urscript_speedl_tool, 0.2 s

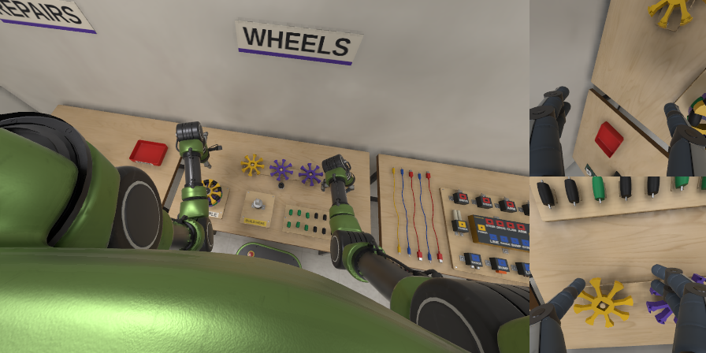R 339 946 349, 0 100 -1, -98 0 18, 92, tips 0 -55 145, 12 54 146, -12 54 146. L -265 817 488, -8 83 55, 12 56 -82, 126, tips 0 75 145, 12 -74 147, -12 -74 147. Base. Camera 1033, 0 92 40, 100 0 0

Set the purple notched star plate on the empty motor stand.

speedl(in_tool([0.002, 0.001, -0.001, 0.00, 0.00, 0.00]), a=5) # right
rq_move(70) # right
set_thumb([0.000, 0.000, 0.000]) # right
set_index([0.000, 0.000, 0.000]) # right
set_middle([0.000, 0.000, 0.000]) # right
speedl(in_tool([-0.002, 0.001, -0.002, 0.00, 0.00, 0.00]), a=5) # left
rq_move(0) # left
set_thumb([0.000, 0.000, 0.000]) # left
set_index([0.000, 0.000, 0.000]) # left
set_middle([0.000, 0.000, 0.000]) # left
set_base([0.094, -0.014, 0.49])
